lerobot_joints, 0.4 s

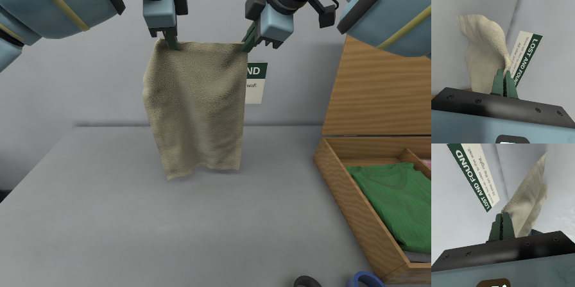R joints 122 24 -72 81 77 -78 -36, 626 -69 491, 62 31 -72, -77 3 -64, 3. L joints 124 16 -71 70 68 -96 -35, 635 96 495, 59 1 -81, 80 8 59, 3. Torso joints 474. Base. Head 0 40. Camera 152 0 604, 77 0 -64, 0 -100 0
{"right_j1.pos": 122.1, "right_j2.pos": 24.1, "right_j3.pos": -71.9, "right_j4.pos": 81.1, "right_j5.pos": 76.9, "right_j6.pos": -78.3, "right_j7.pos": -36.2, "right_grip.pos": 3, "left_j1.pos": 124.4, "left_j2.pos": 15.6, "left_j3.pos": -71.2, "left_j4.pos": 70.3, "left_j5.pos": 67.8, "left_j6.pos": -96.1, "left_j7.pos": -34.6, "left_grip.pos": 3, "t1.pos": 474.0, "forward.pos": 0.0, "left.pos": 0.0, "turn_left.pos": 0.0, "pan.pos": 0.0, "tilt.pos": 40.0}

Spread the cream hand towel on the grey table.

{"right_j1.pos": 122.8, "right_j2.pos": 23.3, "right_j3.pos": -71.2, "right_j4.pos": 77.2, "right_j5.pos": 79.8, "right_j6.pos": -79.8, "right_j7.pos": -42.1, "right_grip.pos": 5, "left_j1.pos": 124.7, "left_j2.pos": 16.0, "left_j3.pos": -72.0, "left_j4.pos": 70.7, "left_j5.pos": 68.5, "left_j6.pos": -95.7, "left_j7.pos": -38.7, "left_grip.pos": 5, "t1.pos": 474.1, "forward.pos": 0.1, "left.pos": 0.1, "turn_left.pos": 0.0, "pan.pos": 0.0, "tilt.pos": 40.2}
